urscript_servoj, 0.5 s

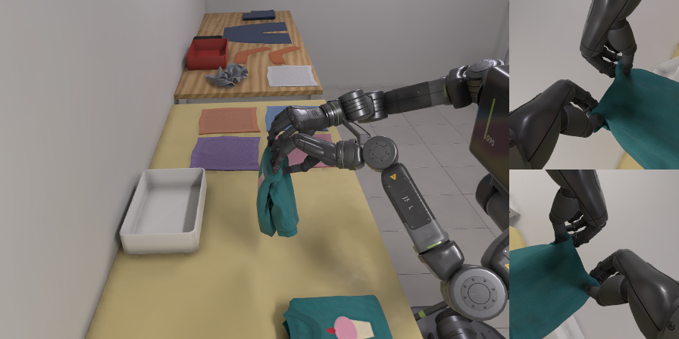R joints 63 30 -57 110 9 -59 31, 602 -54 317, 74 0 -67, 57 53 63, 1, tips 19 41 124, 22 59 127, 3 56 127, -13 48 122, -28 50 109. L joints 51 21 -40 110 8 -61 13, 601 52 317, 75 0 -67, -57 53 -63, 0, tips 21 -43 123, 22 -61 127, 5 -55 126, -13 -49 122, -28 -51 109. Torso joints 302. Base. Camera 661 856 823, 0 -85 -53, -100 2 -3
servoj([1.1076, 0.5230, -0.9891, 1.9155, 0.1609, -1.0241, 0.5441]) # right
rq_move(251) # right
set_thumb([0.019, 0.041, 0.124]) # right
set_index([0.022, 0.059, 0.127]) # right
set_middle([0.003, 0.056, 0.127]) # right
set_ring([-0.013, 0.048, 0.122]) # right
set_little([-0.028, 0.050, 0.109]) # right
servoj([0.8905, 0.3602, -0.6946, 1.9231, 0.1443, -1.0619, 0.2326]) # left
rq_move(255) # left
set_thumb([0.021, -0.043, 0.123]) # left
set_index([0.022, -0.061, 0.127]) # left
set_middle([0.005, -0.055, 0.126]) # left
set_ring([-0.013, -0.049, 0.122]) # left
set_little([-0.028, -0.051, 0.109]) # left
set_torso([0.302])
set_base([0.000, 0.000, 0.0000])

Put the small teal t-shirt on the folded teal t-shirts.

servoj([1.1061, 0.5263, -0.9878, 1.9172, 0.1613, -1.0219, 0.5443]) # right
rq_move(255) # right
set_thumb([0.017, 0.057, 0.118]) # right
set_index([0.020, 0.044, 0.122]) # right
set_middle([0.004, 0.049, 0.123]) # right
servoj([0.8916, 0.3577, -0.6961, 1.9222, 0.1422, -1.0629, 0.2326]) # left
set_thumb([0.021, -0.074, 0.105]) # left
set_index([0.019, -0.034, 0.116]) # left
set_middle([0.005, -0.045, 0.121]) # left
set_base([0.000, 0.144, -0.0001])
